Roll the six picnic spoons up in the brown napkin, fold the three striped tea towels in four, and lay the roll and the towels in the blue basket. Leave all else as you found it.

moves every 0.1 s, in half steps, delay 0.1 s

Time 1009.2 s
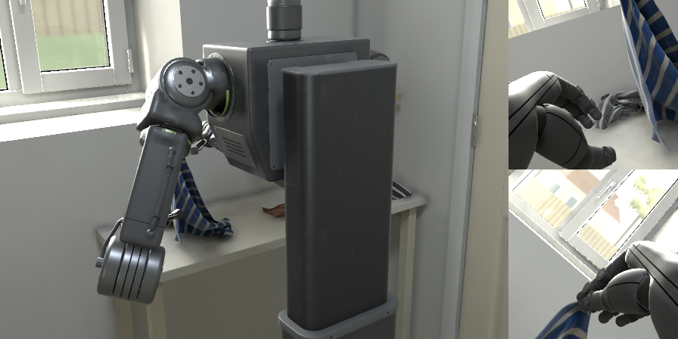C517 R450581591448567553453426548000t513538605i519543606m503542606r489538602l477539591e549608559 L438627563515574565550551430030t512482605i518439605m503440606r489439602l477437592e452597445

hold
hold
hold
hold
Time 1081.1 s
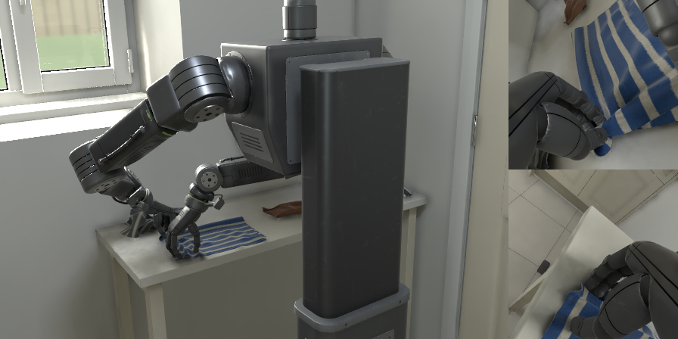C517 R455650575511599504409512460030t513518604i518561605m503561605r489560602l477563592e543592595 L437650604503600502423504436000t514463602i519450606m504452605r489457602l477455592e420576523

R506504500492500518500t501512497i500493499m500496499l500496500
R504502502494500514500t501513497i500493499r500496500l500495500
R503502500t501506499m500497500r500497500l500496500
R501500499500500503500t500500501i500499500r500497500l500497500
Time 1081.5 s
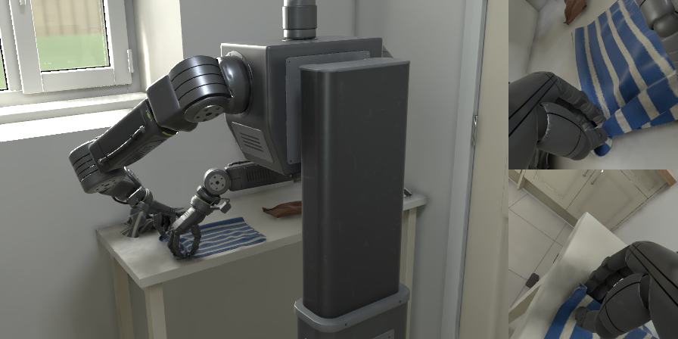C517 R455651575500600499409500459014t513529602i518555604m503557604r489556602l477558592e548594595 L437650604503600502423504436000t514463602i519450606m504452605r489457602l477455592e420576523

Rt500496501r500497500l500497500
Rt500496501r500497500l500497500
hold
Rt500497501i500501500
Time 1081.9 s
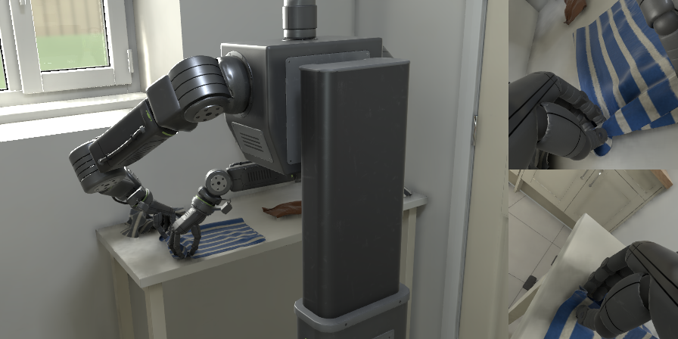C517 R455651575499600499409499459014t513528603i518554604m503556605r489552602l477553592e548594595 L437650604503600502423504436000t514463602i519450606m504452605r489457602l477455592e420576523

R503502500t500496501
Ri500502501
R503504500
hold
R503506500
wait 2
Rt499496501
Rl500501500
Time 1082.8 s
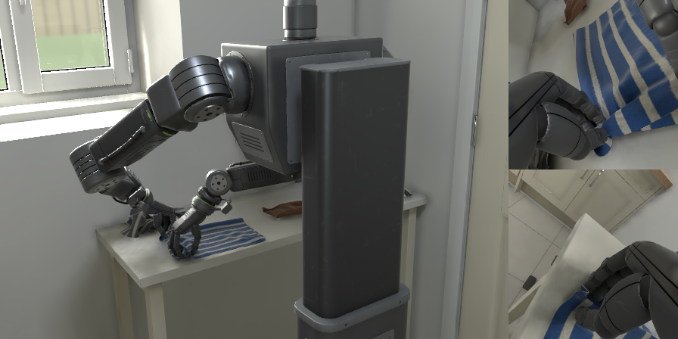C517 R455651575499600499409499459015t513527603i518555605m503556605r489551602l477553592e548594595 L437650604503600502423504436000t514463602i519450606m504452605r489457602l477455592e420576523

Rt499495501r500503500l500503500
R506504500t499494501i500502500m500501500r500506500l500506500
Rt499495501i500501500m500500501r500505500l500504500
R507506502t500495502
Rt500497501m500501500r500498500l500498500
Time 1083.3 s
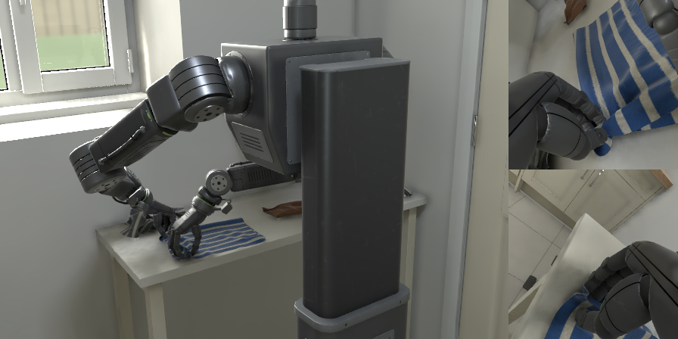C517 R455651575499600499409499459017t513526603i518556605m503556605r489556602l477557592e548594595 L437650604503600502423504436000t514463602i519450606m504452605r489457602l477455592e420576523

R507506502t501505499i500496499m500499499r500495500l500495500
R507506502t501512497i500492498m500496499r500495500
R507504502t502516494i500490497m500495498
R507504502
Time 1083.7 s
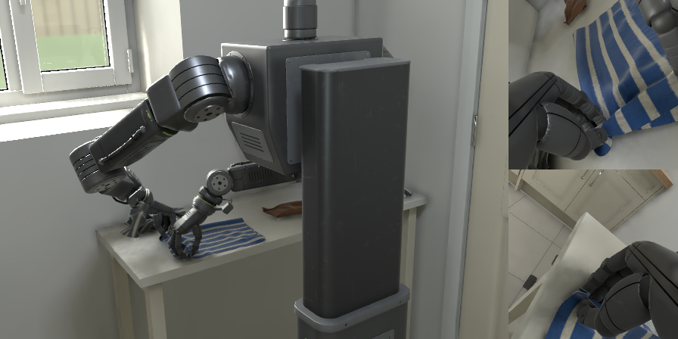C517 R456651576499600499409499459007t513533602i518551604m503554604r489552602l477553592e549594595 L437650604503600502423503436000t514463602i519450606m504452605r489457602l477455592e420576523

Rt501509497i499494499m500496500r500498500l500498500
R506504500
R506506500r500498500
R507506502t502509496i500492497m500496499r500497500l500498500
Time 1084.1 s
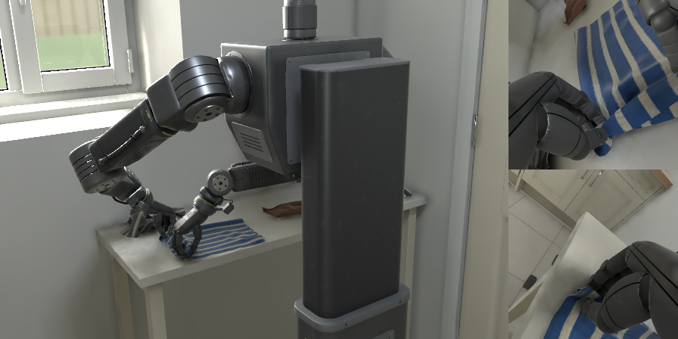C517 R456651576499600499409499459001t513537601i517550604m503551604r489550602l477551592e549594595 L437650604503600502423504436000t514463602i519450606m504452605r489457602l477455592e420576523

Rt502510496l500498500
R507506502
R507506502l500499500
R508506500i499491497m501497499r500499500l500499500
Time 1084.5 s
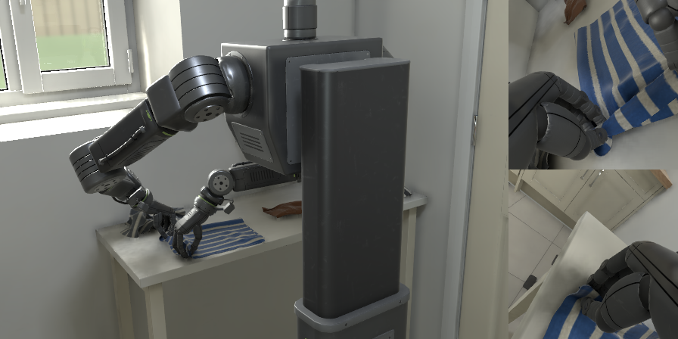C517 R456651576499600499409498459000t513538601i518550604m503550604r489548602l477549592e550594595 L437650604503600502423504436000t514463602i519450606m504452605r489457602l477455592e420576523

R508506500
R507506502
R507506502r500499500
Ri500490497
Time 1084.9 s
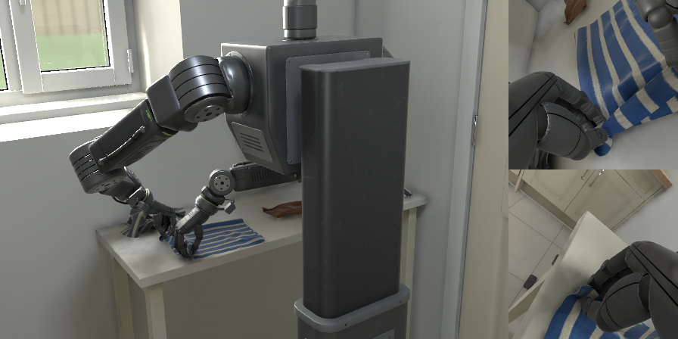C517 R457651576499600499409498459000t513538601i517550604m504550604r489547602l477548592e550594595 L437650604503600502423504436000t514463602i519450606m504452605r489457602l477455592e420576523

hold
Rm500497499
Rt501510496r500499500l500499500
hold
Rm500496499
Rr500499500
hold
Ri500489497
R506500500r500499500 L504496502
R506494500t502511496 L508488503
R507486502t502511495r500498500l500499500 L510482505
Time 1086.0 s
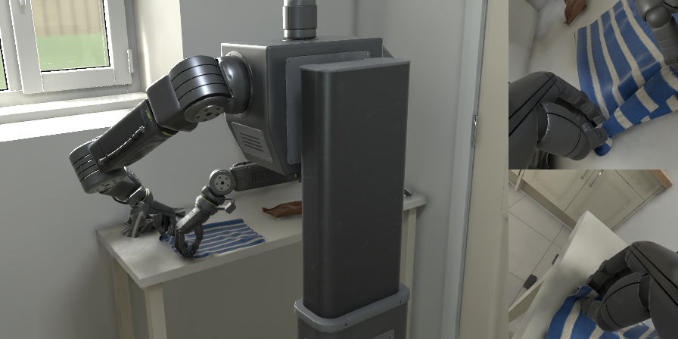C517 R457651576499600499409499459000t513538601i518550605m503549604r489547603l477547592e551594596 L437650604503600502423504436000t514463602i519450606m504452605r489457602l477455592e420576523

R507480502t502512495i499489496m500495499 L513478505
R507476502 L511476503
R506474500m500495498r501498499l500499500 L513476505e494484505
R503480500t501513495i498488496l500499500 L511482503
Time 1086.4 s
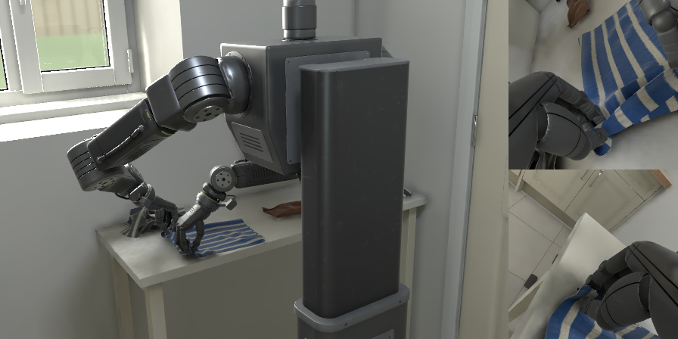C517 R458649577499600499409499459000t513538602i519550605m503548605r489545603l477547592e552593597 L438647605503600502423503436000t514463602i519450606m504452605r489457602l477455592e419574523

R503488500
Rl500499500
Rt502513494i499487495m501495498r500498500l500499500 L501498499
Ri500486495m501494498
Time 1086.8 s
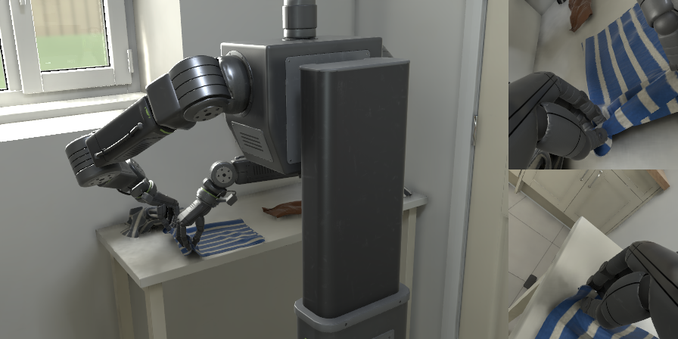C517 R458646577499600499409499459000t513538602i517550606m503548605r490544602l477546592e552593598 L439645605503600502423503436000t514463602i519450606m504452605r489457602l477455592e418573523

Rl500499500
hold
Rt501514494
hold
R506494500 L507494502
R514486503500500503500m500494497r500498500l500499500 L515486505501500499500
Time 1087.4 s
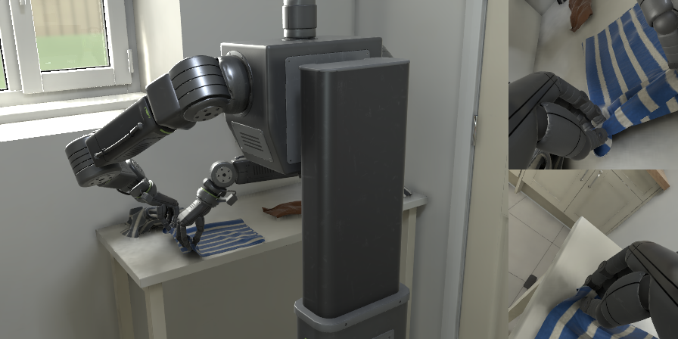C517 R458646577499600499409499459000t514538602i519550606m504548605r490543602l477544592e552593598 L439645605503600502423503436000t514463602i519450606m504452605r489457602l477455592e418573523

R521480508 L522480509503500497500
R524476511498502504500i498486495 L525476509504500496500
R524476511 L525476512
R524476511 L525476512504500496500
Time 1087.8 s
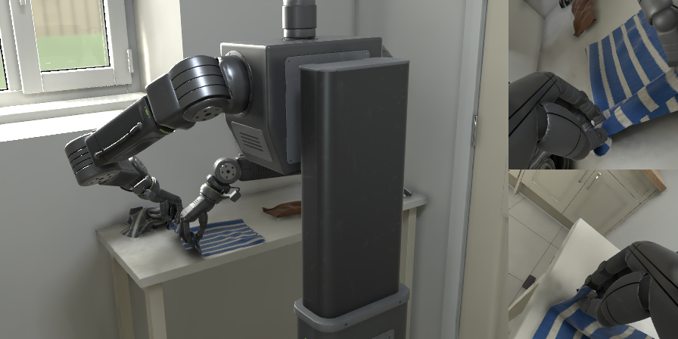C517 R461644578498600499409497460000t513538603i519549606m503548605r489543603l476543592e555592599 L442642607504600503423505436000t514463602i519450606m504452605r489457602l477455592e418572524

R522476509499502501500t502515493m500493497 L525478512
R524476511499504501500 L524478511504500496500
R524476508498504504500 L525476509
R525478509 L525476509503500497500
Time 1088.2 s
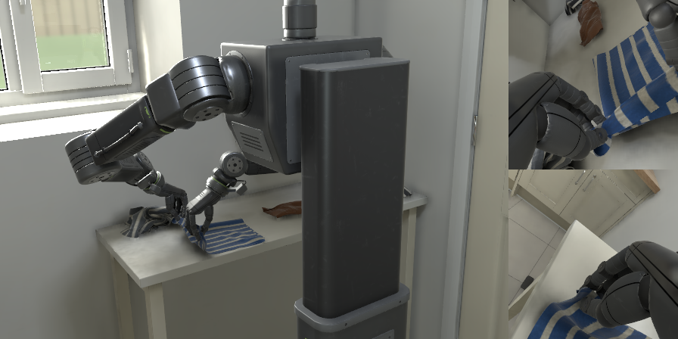C517 R464639580496600498408496461000t513538603i520549606m503548605r489542603l476543592e560591601 L446639609506600505423508436000t514463602i519450606m504452605r489457602l477455592e418571524

R520482506 L521480508503500497500
hold
R504494502
hold
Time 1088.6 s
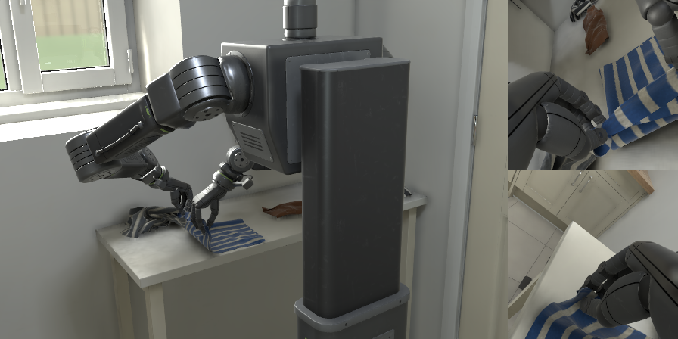C517 R468636582495600498408494462000t513538603i520549606m503548606r489542603l476543592e564590602 L450635611508599507424510436000t514463602i519450606m504452605r489457602l477455592e418571525

R501498499
hold
R506494500 L507494502
R511488503 L515486505501500499500
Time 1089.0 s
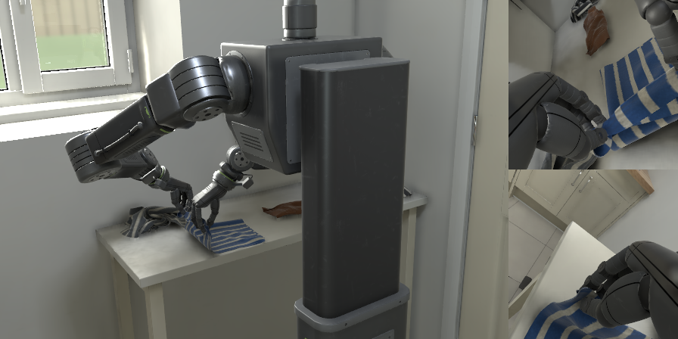C517 R468636582495600498408495462000t513538603i520549606m503548606r489542603l476543592e564590603 L450635611508599507424511436000t514463602i519450606m504452605r489457602l477455592e418571525

R517480506 L521480508
R520478506 L525476509503502497500
R521476505 L525476509503502497500
R521478505500500497500 L525476509503502497500
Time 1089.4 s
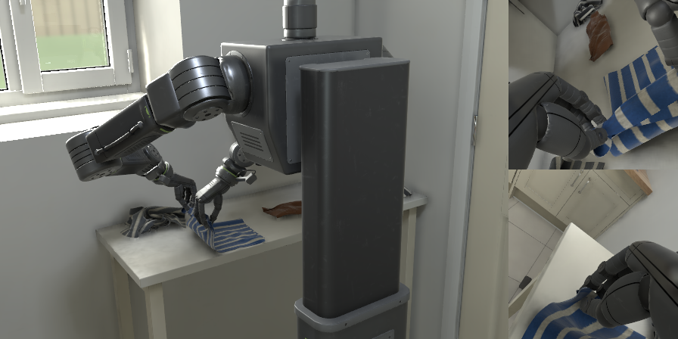C517 R470633583495600498408494462000t513538603i520549606m503548606r489542603l476543592e566589604 L453632612509599508423512437000t514463602i519450606m504452605r489457602l477455592e418570526

R520478506 L524476511503502497500
R520478506 L524474511502502496500
R520478506 L525476509502502496500e502490514
R520478506 L525478509502502496500
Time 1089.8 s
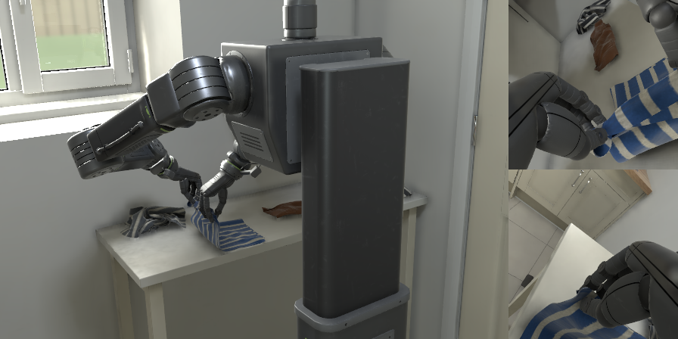C517 R473629584496600498408496462000t513538603i520549606m503548606r489542603l476543592e569587605 L457628614511599509423515438000t514463602i519450606m504452605r489457602l477455592e418570527

R521484508501502499500 L525484509503502497500
R521492508 L525490509503502497500
R521500508 L525500509503502497500
R521508508500500497500 L524508508503502497500
